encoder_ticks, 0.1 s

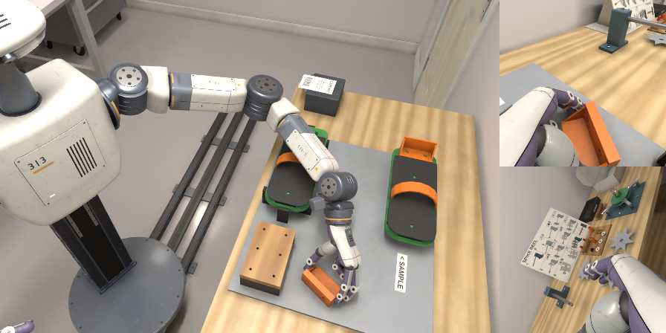R joints 25 69 7 142 -122 71 -43, 484 -255 328, 64 74 -20, 69 -67 -29, 96, tips 15 -12 123, 21 106 124, 4 106 125, -13 107 122, -28 104 102. L joints 68 53 -75 74 -69 41 -172, 666 248 33, -9 -61 -79, -99 14 0, 83, tips 15 0 124, 24 -98 125, 6 -98 125, -10 -40 64, -21 -39 58. Torso joints 642. Base. Camera 788 -139 880, -43 48 -76, 75 66 -1
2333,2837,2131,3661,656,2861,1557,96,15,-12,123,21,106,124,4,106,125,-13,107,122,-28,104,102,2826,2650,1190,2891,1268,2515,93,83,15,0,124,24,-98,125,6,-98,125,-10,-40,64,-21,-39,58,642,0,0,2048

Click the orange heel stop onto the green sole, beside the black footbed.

2333,2837,2131,3661,656,2861,1557,96,15,-12,123,21,106,124,4,106,125,-13,107,122,-28,104,102,2829,2651,1190,2893,1267,2517,96,68,15,-19,125,23,-88,126,6,-89,125,-10,-40,61,-20,-39,55,642,0,0,2048
